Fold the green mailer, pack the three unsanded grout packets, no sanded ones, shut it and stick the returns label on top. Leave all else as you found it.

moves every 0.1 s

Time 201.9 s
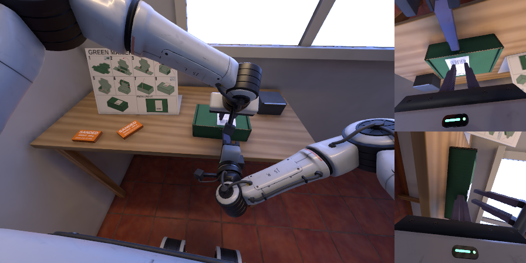C547 R528597339513521597503402521000e585549288 L526584350508582556401500514026e453498300 E508547

R498494488500500500532 L464478498499500500515e465480493
R498479492 L457485500
R499462495500500500540e504478502 L454488500500499500507
R500454496500500500540e505473501 L453489500500499501500
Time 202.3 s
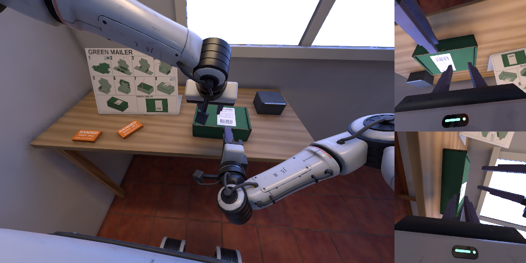C547 R527587335513521597503402521034e586545288 L509576349508582556401501514048e436491297 E508547

R500456497500500500530e505474500 L453490500499500501508
R500473498e503485500 L453490501
R500491500 L453490501500500501508
L454490501
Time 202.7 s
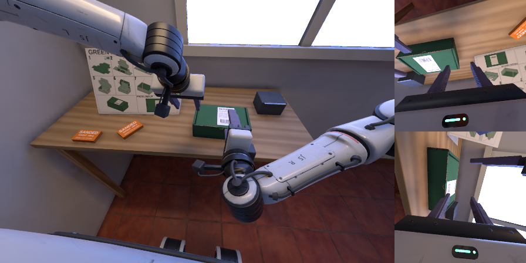C547 R527575334512522597503402522064e588538288 L488572349508583556401500514064e416489292 E508547

L457491501
L473495500
L491498500
hold
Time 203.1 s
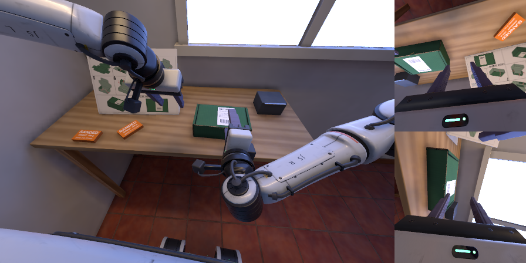C547 R527575334512521597503402521064e588538288 L476569349508583556401500514064e404491287 E508547

hold
hold
hold
hold
